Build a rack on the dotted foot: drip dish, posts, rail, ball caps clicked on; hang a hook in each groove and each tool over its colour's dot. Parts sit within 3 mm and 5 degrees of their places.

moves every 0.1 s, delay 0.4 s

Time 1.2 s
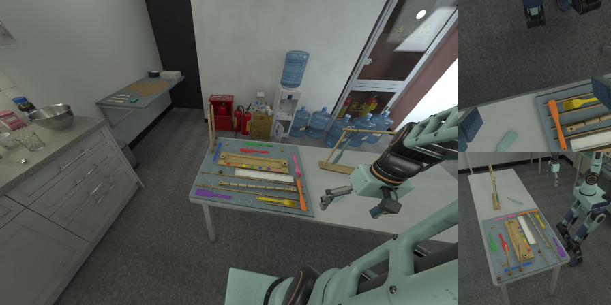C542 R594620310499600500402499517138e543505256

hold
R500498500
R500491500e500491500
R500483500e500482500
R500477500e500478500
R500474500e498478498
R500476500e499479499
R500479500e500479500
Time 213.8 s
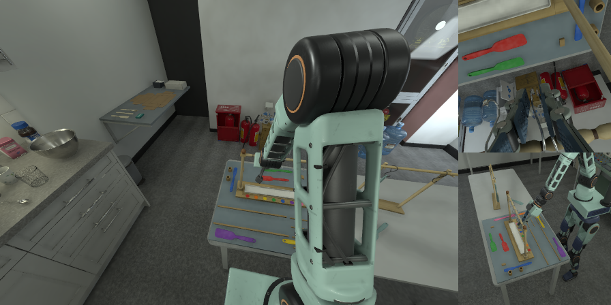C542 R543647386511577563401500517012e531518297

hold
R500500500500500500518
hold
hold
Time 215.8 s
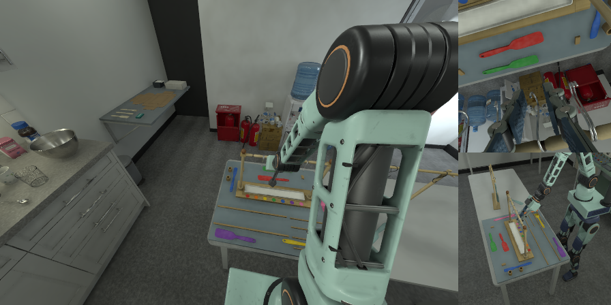C542 R556646383511577563401500517026e541516295

hold
hold
hold
hold
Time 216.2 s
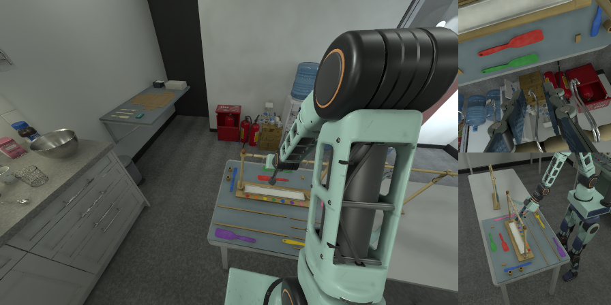C542 R556647384511577563401500517026e541517297

hold
R500500500500500500516
hold
hold
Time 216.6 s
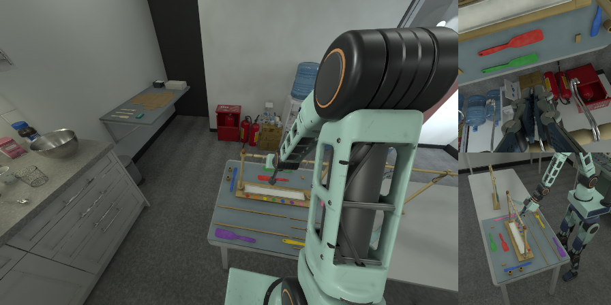C542 R556646384511577563401500517002e541517297

hold
R500500499500500500504
R498498491
R498495482
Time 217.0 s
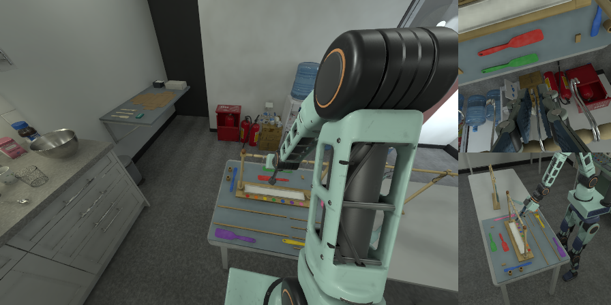C542 R556646384511577563401500517019e541517297

R503494477
R511495478
R523497485
R531500494
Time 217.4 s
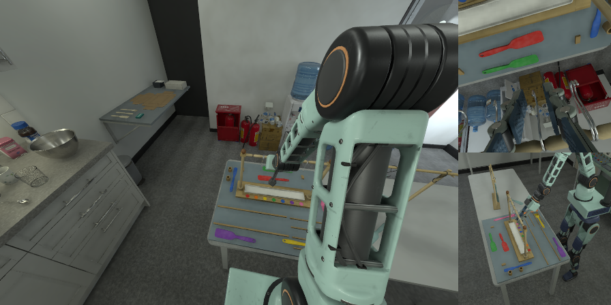C542 R555646381511577563401500517026e540516296

R525503507
R514506518
R507506521
R504505518
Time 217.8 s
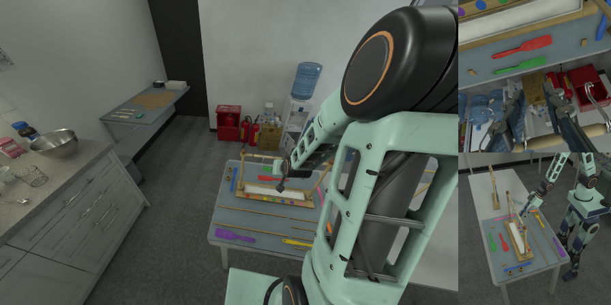C542 R562644374511577563401500517027e544513289

R502502509
hold
R500499500
R500500500500500500474
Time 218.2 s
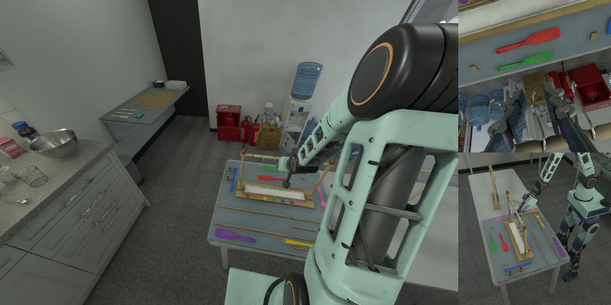C542 R568646381510577563401500517026e550516294

hold
R500500500
hold
hold
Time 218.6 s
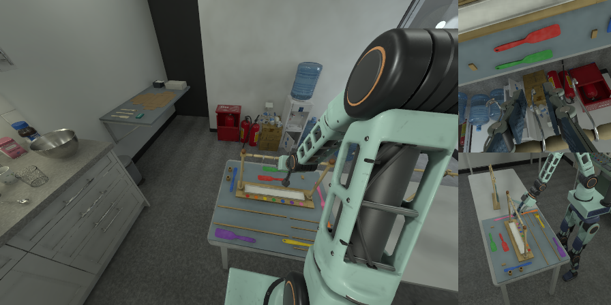C542 R569646382511577563401500517027e550517296

hold
hold
hold
R500500500500500500516
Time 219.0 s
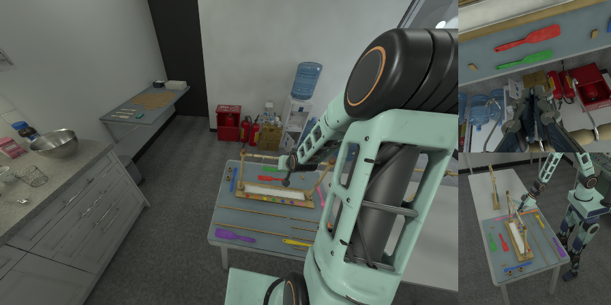C542 R569647382511577563401500517002e550517296

hold
hold
hold
hold
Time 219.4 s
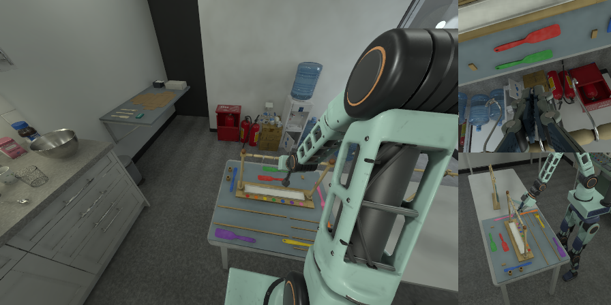C542 R569647382511577563401500517002e550517295

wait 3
R498498492500500500504
R498495483
R500493477
R506493477
